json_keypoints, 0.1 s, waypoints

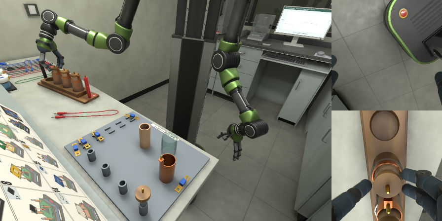R 274 -681 980, -2 1 -100, -100 9 2, 39, tips 0 -29 145, 12 27 146, -12 27 146. L 166 315 674, -11 -10 -99, -69 -71 15, 126, tips 0 75 145, 12 -74 147, -12 -74 147. Base. Camera 912 194 1337, -79 -26 -56, -35 93 6
{"right": {"points": [275.9, -683.1, 1100.2, 303.3, -684.0, 979.8, 244.6, -678.9, 980.8], "thumb": [0.0, -28.7, 145.0], "index": [11.5, 27.2, 146.5], "middle": [-11.5, 27.5, 146.4]}, "left": {"points": [179.7, 326.4, 792.8, 115.7, 263.3, 684.7, 217.1, 366.4, 663.4], "thumb": [0.0, 75.2, 145.4], "index": [11.5, -74.1, 146.5], "middle": [-11.5, -74.1, 146.5]}, "base": [0.0, 0.0, 0.000]}

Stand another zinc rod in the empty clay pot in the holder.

{"right": {"points": [275.7, -683.3, 1100.3, 299.4, -683.8, 979.8, 248.0, -679.3, 980.7], "thumb": [0.0, -24.8, 145.0], "index": [11.5, 22.4, 146.5], "middle": [-11.5, 22.6, 146.4]}, "left": {"points": [179.3, 326.8, 792.6, 115.7, 263.6, 684.5, 217.0, 366.6, 663.2]}, "base": [-0.1, -0.4, 0.000]}
